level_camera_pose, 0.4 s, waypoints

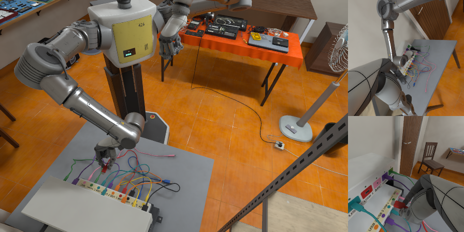R -249 751 364, -7 90 -43, -97 3 23, 3, tips 16 37 134, 17 62 135, 7 49 68, -11 47 60. L 16 429 685, 24 97 -4, 65 -13 75, 17, tips 16 -28 122, 18 -74 123, 7 -47 80, -11 -43 71. Base. Camera 923, 3 76 65, 100 -4 0
R438688341493590457403503523003t500500500i500500500m500500500r500500500 L504607421524597496565487575017t500500500i500500500m500500500r500500500 B500500500

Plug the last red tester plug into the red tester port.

R434687324486590458407503537000t501526490i505474488m500499500 L509590430531587462586492550017t501500500i500501500
